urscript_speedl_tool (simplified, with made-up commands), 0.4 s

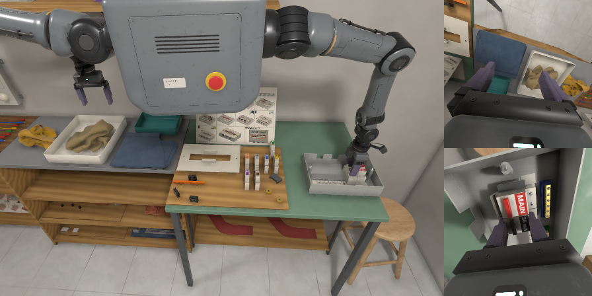R 557 862 864, 0 100 0, -8 0 -100, 44. L -522 548 966, 0 100 0, -100 0 -2, 94. Base. Camera 926, -2 64 77, 100 3 0

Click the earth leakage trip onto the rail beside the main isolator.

right: speedl(in_tool([0.000, 0.000, 0.002, -0.01, 0.00, 0.00]), a=5)
right: rq_move(97)
left: speedl(in_tool([0.000, 0.000, 0.000, 0.00, 0.00, 0.00]), a=5)
left: rq_move(0)
set_base([0.000, 0.000, 0.000])
